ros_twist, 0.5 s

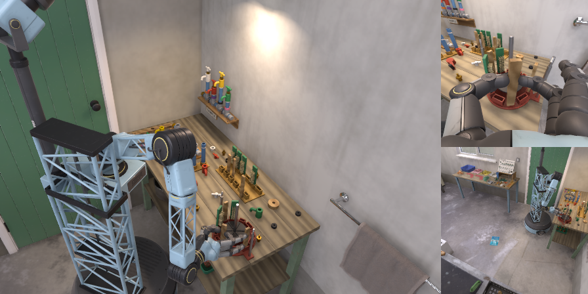R 45 -585 180, 96 -19 -18, -19 -98 1, 15, tips 0 -22 158, 30 96 176, 0 17 160, -30 94 176. Base. Camera -801 -874 1291, 75 29 -59, 39 -92 5

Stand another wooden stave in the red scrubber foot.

twist: {linear: {x: 0.050, y: -0.010, z: -0.026}, angular: {x: -0.01, y: -0.01, z: -0.02}}
gripper: {position: 0.000}
thumb: {thumb_x: 0.000, thumb_y: 0.000, thumb_z: 0.000}
index: {index_x: 0.000, index_y: 0.000, index_z: 0.000}
middle: {middle_x: 0.000, middle_y: 0.000, middle_z: 0.000}
ring: {ring_x: 0.000, ring_y: 0.000, ring_z: 0.000}
cmd_vel: {linear: {x: 0.000, y: 0.000}, angular: {z: 0.000}}
